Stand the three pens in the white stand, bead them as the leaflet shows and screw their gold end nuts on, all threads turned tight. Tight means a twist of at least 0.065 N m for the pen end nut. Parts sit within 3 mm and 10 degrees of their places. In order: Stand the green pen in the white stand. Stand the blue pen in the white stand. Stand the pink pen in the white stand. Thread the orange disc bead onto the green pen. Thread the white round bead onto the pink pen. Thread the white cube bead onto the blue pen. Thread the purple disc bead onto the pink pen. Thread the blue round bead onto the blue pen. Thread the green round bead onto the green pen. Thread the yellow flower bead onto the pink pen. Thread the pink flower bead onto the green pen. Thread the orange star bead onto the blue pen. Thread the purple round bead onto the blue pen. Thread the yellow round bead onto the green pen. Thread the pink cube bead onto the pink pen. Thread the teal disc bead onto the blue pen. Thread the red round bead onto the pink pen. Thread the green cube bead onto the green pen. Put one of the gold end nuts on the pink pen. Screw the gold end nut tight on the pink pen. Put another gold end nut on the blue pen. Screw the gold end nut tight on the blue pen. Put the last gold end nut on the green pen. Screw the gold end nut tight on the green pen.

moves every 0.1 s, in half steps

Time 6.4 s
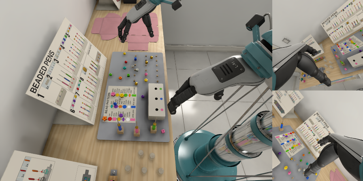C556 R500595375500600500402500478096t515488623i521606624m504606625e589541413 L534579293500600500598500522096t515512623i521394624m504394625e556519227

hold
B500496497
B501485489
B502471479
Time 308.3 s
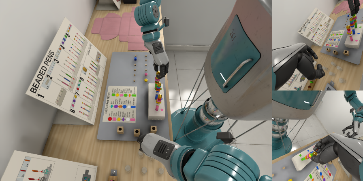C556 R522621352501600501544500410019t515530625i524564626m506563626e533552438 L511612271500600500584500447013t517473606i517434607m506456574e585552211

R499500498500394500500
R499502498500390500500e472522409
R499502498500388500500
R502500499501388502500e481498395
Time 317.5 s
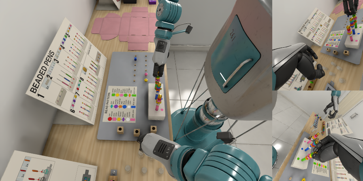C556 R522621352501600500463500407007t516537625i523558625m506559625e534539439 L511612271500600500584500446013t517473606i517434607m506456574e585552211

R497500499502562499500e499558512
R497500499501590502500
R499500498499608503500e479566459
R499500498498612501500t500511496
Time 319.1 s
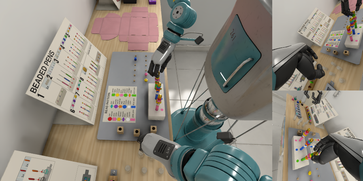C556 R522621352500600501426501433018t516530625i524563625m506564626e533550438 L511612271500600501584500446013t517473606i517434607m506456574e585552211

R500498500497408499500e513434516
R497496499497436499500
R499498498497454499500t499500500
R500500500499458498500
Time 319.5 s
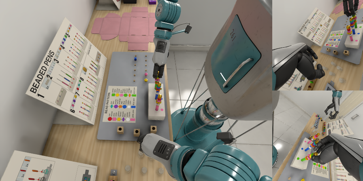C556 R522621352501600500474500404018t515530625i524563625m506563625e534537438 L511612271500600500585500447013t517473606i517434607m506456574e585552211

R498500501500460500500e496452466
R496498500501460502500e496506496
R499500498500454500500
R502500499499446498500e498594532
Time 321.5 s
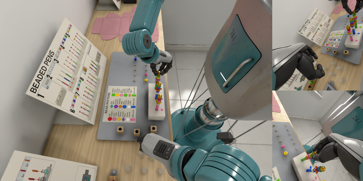C556 R522621352500600501592500539008t515535625i524558626m506558625e526556401 L511612271500600500584500446013t517473606i517434607m506456574e585552211

Rt501513496i499494498m500495498
hold
R500500500500504500500t502511497
R500500500500536500500
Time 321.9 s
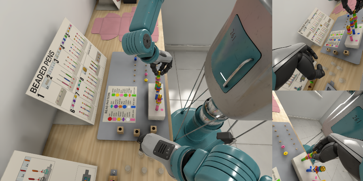C556 R522621352499600501594500535007t515537625i524558626m506558625e526556401 L511612271500600500584500447013t517473606i517434607m506456574e585552211

R500500500500580500500e500502558
R499500503500604500500
R499500503499610498500e508500597
R500500500497612499500
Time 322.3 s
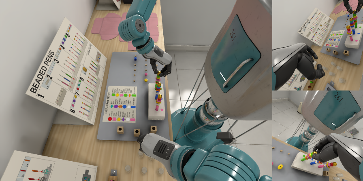C556 R522621352500600501596500472007t515537625i524558626m506558625e526556416 L511612271500600501584500447013t517473606i517434607m506456574e585552211

R498500501498612501500e522490601
R498500501498612501500
R500500500498610501500e529466580
R502500499497594499500e522452554
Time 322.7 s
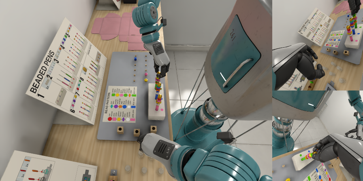C556 R522621352500600501538501407007t515537625i524558626m506558625e531552435 L511612271500600500584500446013t517473606i517434607m506456574e585552211

R500500500497572499500e514440529
R500500500498560501500
R500500500500556500500
R503500501499552498500e503446487 Le500498500
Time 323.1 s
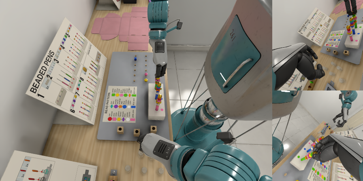C556 R522621352500600501499501400007t515537625i524558626m506558625e533538437 L511612271500600500584500446013t517473606i517434607m506456574e585552211

R503500501499548498500e505492506
R502500499499546498500
R499500498500548500500
R499500498501554502500
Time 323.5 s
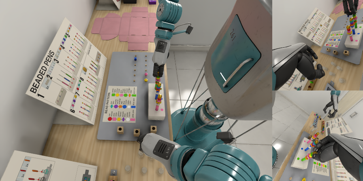C556 R522621352501600500461501408007t515537625i524558626m506558625e534541440 L511612271500600500584500446013t517473606i517434607m506456574e585552211

R500502500501576502500e497562504
R498500501500598500500
R497500499498610501500e476558447
R497500499499612503500
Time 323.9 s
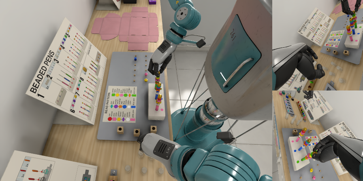C556 R522621352501600499410500456007t515537625i524558626m506558625e532554436 L511612271500600500584500447013t517473606i517434607m506456574e585552211

R499500498501612502500e470546401
R502500499500602500500t501508498i499495499m500497499
R502500499503562501500t500502500i500499500m500499500
R500500500503524501500t500499500i500501500m500501500
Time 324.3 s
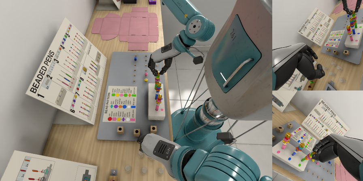C556 R522621352500600499401500512008t515535625i525559626m506558626e528563420 L511612270500600500584500447013t517473606i517434607m506456574e585552211

Rt500499500i500502500m500501500
R500502500502490499500t500499499i500502499m500502499
R500502500502448499500t500498500i500503500m500502500e505472545
R500500500500410500500t501494500i500504500m500505500
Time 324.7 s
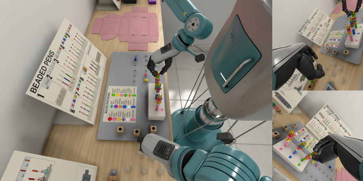C556 R522621352500600500401500489013t514534625i525562626m506561625e528561422 L511612270500600501584500447013t517473606i517434607m506456574e585552211

R501498502500392500500t501496500i499503500m500504500e526452597
R501500502500388500500m500502500
R503500501499386498500e530444568
R500500500499394498500
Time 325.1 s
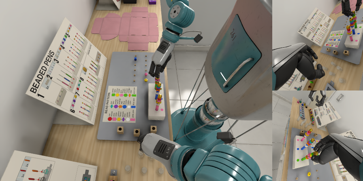C556 R522621352500600501439501421019t515530625i524564626m506564625e534551439 L511612271500600500584500447013t517473606i517434607m506456574e585552211

R497496499497420499500
R499498498497444499500e499438485
R502498499497456499500i500499500e495428467
R498498501499460498500e495434462 Le502502499
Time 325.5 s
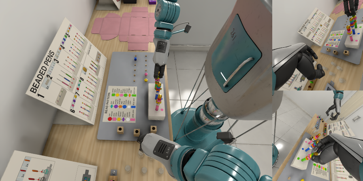C556 R523621352500600500477500403019t515530625i524563626m506564625e534537438 L511612271500600500584500447013t517473606i517434607m506456574e585552211

R496500502500460500500e498472479
R495500498501456502500e496530506
R499500498500448500500e497580526
R503500501499444498500e499598525
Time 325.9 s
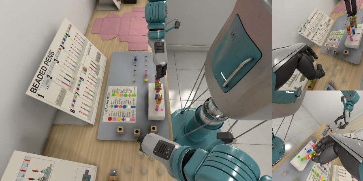C556 R522621352500600501511500401018t515530625i524563626m506564625e533541437 L511612271500600500584500447013t517473606i517434607m506456574e585552211

R501500502499440498500
R500500500500424500500
R502500499500404500500
R500500500500392500500
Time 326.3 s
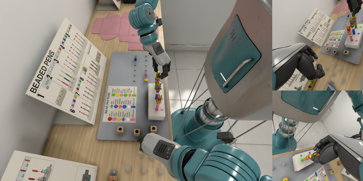C556 R522621352501600500565500424018t515530625i524563626m506564625e531555433 L511612271500600500585500447013t517473606i517434607m506456574e585552211

R500502500500388500500e473516406
R499502498501388502500
R499500498501388502500e484496396
R500500500501388502500e490486400
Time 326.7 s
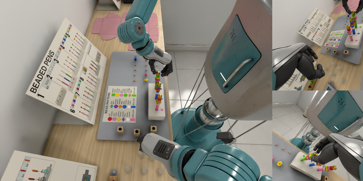C556 R522621352501600499600499496018t515530625i524563626m506564625e526557413 L511612271500600500584500447013t517473606i517434607m506456574e585552211

R500500500502392504500t500503500i500498500m500498500
R498502501502426504500t500506500i500494500m500495500e498486438
R498502501504468503500m500495500
Rt500506500i500494500m500494500
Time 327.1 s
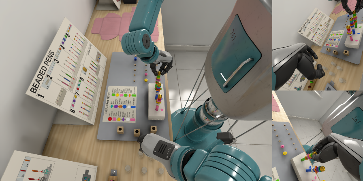C556 R522621352500600500592500538010t515534625i524559626m506559626e526555401 L511612271500600500584500446013t517473606i517434607m506456574e585552211

R498500501501498502500t500501500i500499500m500494500
Rt500503499i500497499m500499499
Rt500508497i499496498m500498498
Rt501511497
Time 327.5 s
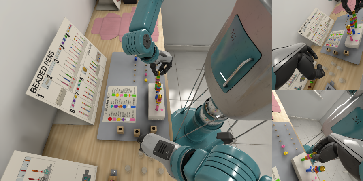C556 R522621352500600500592500539008t515535625i524557626m507558625e526555400 L511612271500600500584500447013t517473606i517434607m506456574e585552211

Rt501509497m500497498
Ri499496499
hold
R500500500500518500500m499496499
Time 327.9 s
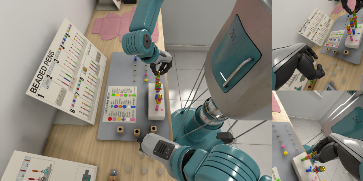C556 R522621352500600500593500538007t515536624i524558626m507558625e526555400 L511612271500600500584500447013t517473606i517434607m506456574e585552211

R500500500500558500500i499495498
R501502502500594500500t501509497e501506573
R499502503500610500500i499495498m500496498
R498500501500612500500t501511497m500495498e512498599
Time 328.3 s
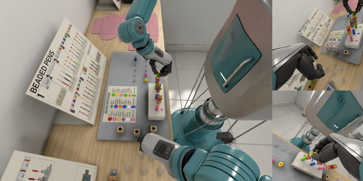C556 R522621352500600501596501472007t515536624i524557625m506558625e526556413 L511612271500600501584500446013t517473606i517434607m506456574e585552211

R500500500497612499500
R500500500497610499500e524482597
R501500502498610501500
R500500500500604500500
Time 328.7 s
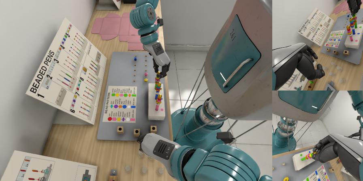C556 R522621352500600501546501411007t515536624i524557625m506558625e531552433 L511612271500600501584500446013t517473606i517434607m506456574e585552211

R502500499497582499500e518446540
R500500500497564499500
R498500501500556500500
R500500500500554500500
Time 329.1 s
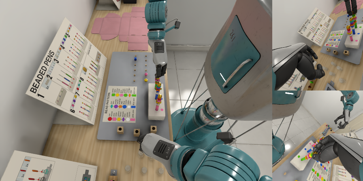C556 R522621352500600501500501400007t515536624i524557625m506558625e533540437 L511612271500600500584500446013t517473606i517434607m506456574e585552211

R503500501500548500500e503440479
R504500500499542498500
R502500499499542498500
R500500500500542500500
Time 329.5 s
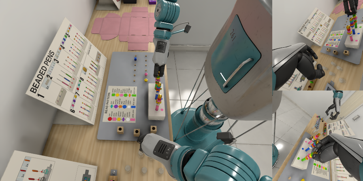C556 R522621352501600500469501405007t515536624i524557625m506558625e534536437 L511612271500600500584500447013t517473606i517434607m506456574e585552211

R498500501500548500500
R499500498500570500500
R497500499501596502500e487570484
R497500499499610503500
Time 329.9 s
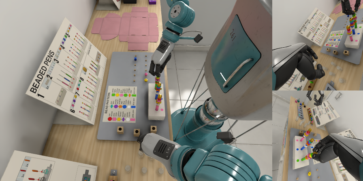C556 R522621352501600500422501437007t515536624i524557625m506558625e533549439 L511612271500600500584500447013t517473606i517434607m506456574e585552211

R499500498499612503500e469550421
R499500498500612500500
R500500500502604499500t502508498i499496499m500496498e477540402
R502500499503566501500t501503499i500499499m500499499
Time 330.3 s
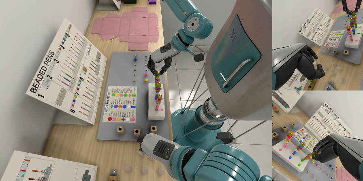C556 R522621352500600499400501507007t515536625i524557625m506558625e528560422 L511612271500600500585500447013t517473606i517434607m506456574e585552211

R502500499503526501500t500499500i500501500m500501500
Ri500501500m500501500
R501500502500492500500t500498500i500502500m500502500
R500500500500454500500t500498500i500503500m500502500
